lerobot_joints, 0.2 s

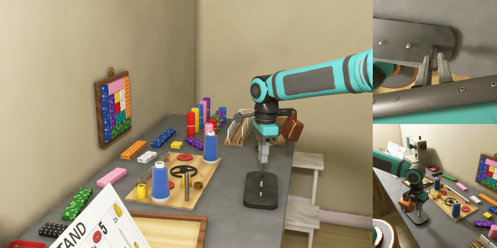R joints 27 -11 118 0 72 111, 484 -212 87, 0 0 -100, 68 -73 0, 13. Base. Camera 30 867 572, 54 -78 -31, -82 -57 0
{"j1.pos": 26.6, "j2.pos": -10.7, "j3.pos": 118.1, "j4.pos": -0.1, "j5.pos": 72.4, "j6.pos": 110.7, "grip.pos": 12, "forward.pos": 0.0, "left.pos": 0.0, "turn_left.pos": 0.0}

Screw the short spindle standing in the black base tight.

{"j1.pos": 26.5, "j2.pos": -10.6, "j3.pos": 118.0, "j4.pos": -0.1, "j5.pos": 72.5, "j6.pos": 144.7, "grip.pos": 0, "forward.pos": 0.0, "left.pos": 0.0, "turn_left.pos": 0.0}
